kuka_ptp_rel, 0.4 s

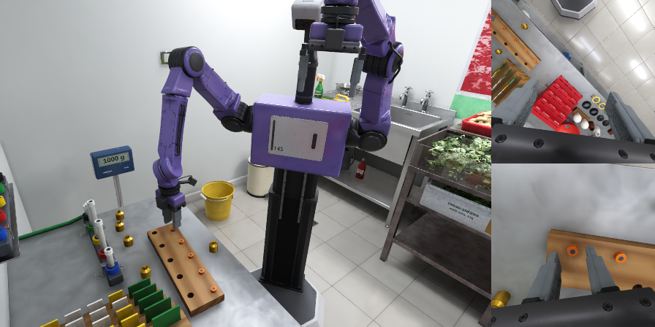R joints 147 21 -13 123 -21 -25 29, 388 -366 64, 0 0 -100, 35 94 0, 36. L joints 159 -5 30 45 57 -152 90, 459 74 581, 0 0 -100, 0 100 0, 94. Torso joints 812. Base. Camera 1106 77 704, -87 -23 -44, -28 96 4

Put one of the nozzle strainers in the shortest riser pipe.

R: PTP_REL {A1 -3.42, A2 -0.11, A3 0.53, A4 -0.88, A5 -0.82, A6 2.89, A7 -0.58}
R: GRIP(36.7)
L: PTP_REL {A1 0.37, A2 0.20, A3 -0.01, A4 0.55, A5 -0.34, A6 0.45, A7 -0.38}
